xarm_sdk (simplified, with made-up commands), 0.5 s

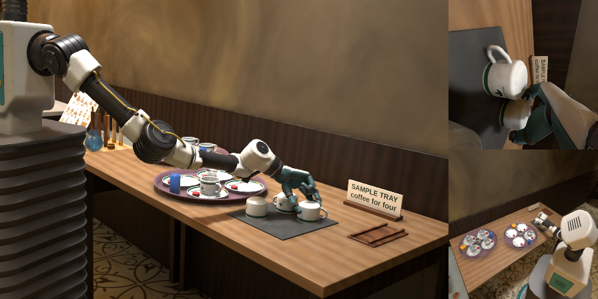R 421 -757 844, -21 -68 -70, 96 -29 0, 70, tips 16 4 125, 24 89 126, 7 89 126, -10 40 66, -21 39 60. Base. Camera -923 -1241 1320, 84 49 -22, 51 -86 5
arm.set_servo_cartesian([421.5, -756.9, 844.1, -179.6, 45.3, 73.6])
arm.set_gripper_position(616)
arm.move_thumb(15.6, 4.4, 124.8)
arm.move_index(23.9, 88.8, 125.7)
arm.move_middle(6.6, 89.1, 125.6)
arm.move_ring(-10.0, 40.3, 66.3)
arm.move_little(-21.4, 38.6, 59.9)
base.move(0.0, 0.0, 0.0)

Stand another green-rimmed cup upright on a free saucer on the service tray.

arm.set_servo_cartesian([421.4, -756.0, 842.1, -179.9, 44.9, 72.9])
arm.set_gripper_position(409)
arm.move_thumb(15.7, 13.4, 124.9)
arm.move_index(23.0, 81.0, 125.8)
arm.move_middle(6.6, 80.2, 124.9)
arm.move_ring(-10.1, 40.5, 65.8)
arm.move_little(-21.4, 39.6, 58.9)
